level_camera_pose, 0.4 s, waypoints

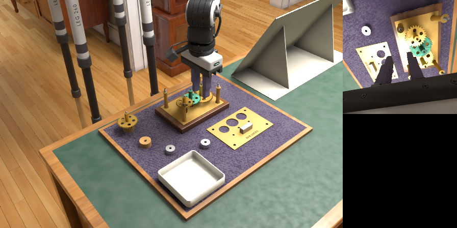R 58 572 813, 1 100 -1, -62 1 78, 30. Base. Camera 697, -3 63 78, 100 4 0
R515643453501600499438501578030 B500500500

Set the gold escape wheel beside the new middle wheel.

R503642458500600500438500578030
